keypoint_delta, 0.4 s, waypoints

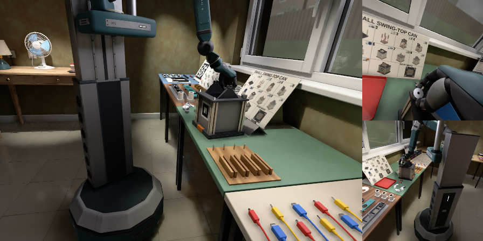R 247 192 982, 11 95 30, 94 0 -35, 16, tips 9 31 124, 24 63 126, 6 60 123. Base. Camera 1095, 2 36 93, 100 -5 0

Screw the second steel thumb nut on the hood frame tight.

R502501500492499505511499498t501493500i500507500m500508500 B500500500
